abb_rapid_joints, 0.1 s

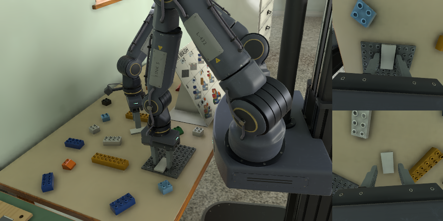R joints -4 52 14 98 -45 45 24, 473 -85 47, 0 0 -100, 42 -91 0, 48. L joints -38 48 -28 128 4 13 88, 334 116 24, 1 0 -100, 96 -28 0, 38. Torso joints 476. Base. Camera 141 846 639, 20 -85 -49, -98 -18 -7
T_ROB_R: MoveAbsJ [-4.3,51.9,13.6,98.0,-45.0,45.3,24.4], vmax, fine, tool0;
T_ROB_R: g_MoveTo 48.3;
T_ROB_L: MoveAbsJ [-38.2,48.5,-27.8,127.8,4.4,13.3,87.5], vmax, fine, tool0;
T_ROB_L: g_MoveTo 37.7;
Set_torso [475.7];
Set_base [0.0,0.0,0.0];

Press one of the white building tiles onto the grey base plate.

T_ROB_L: MoveAbsJ [-38.8,47.6,-28.2,128.1,4.3,14.0,87.6], vmax, fine, tool0;
T_ROB_L: g_MoveTo 45.7;
Set_base [0.1,0.1,0.0];
